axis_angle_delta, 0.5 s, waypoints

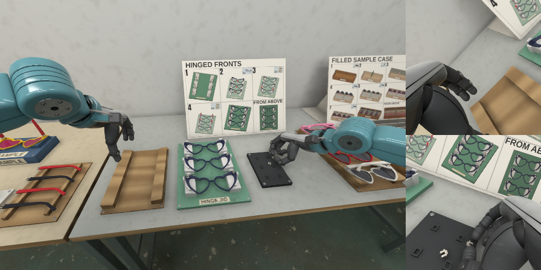R 554 -331 8, 4 44 -90, 99 -14 -2, 5, tips 18 33 106, 18 61 107, 7 43 74. L 593 129 113, -1 0 -100, -99 17 1, 71, tips 15 -4 124, 21 -90 126, 4 -90 126. Base. Camera 228 -18 394, 79 -16 -60, -20 -98 0

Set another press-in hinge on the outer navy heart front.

right position: 0.0 0.0 -0.1; rotation: 0.01 0.99 0.12 0.1; gripper: 0.0; thumb: 0.0 0.4 0.0; index: 0.1 -0.8 0.1; middle: 0.0 0.0 -0.1
left position: 0.0 0.0 0.0; gripper: 7.1; thumb: 0.0 0.0 0.0; index: 0.0 0.0 0.0; middle: 0.0 0.0 0.0
base: 0.0 0.0 0.0
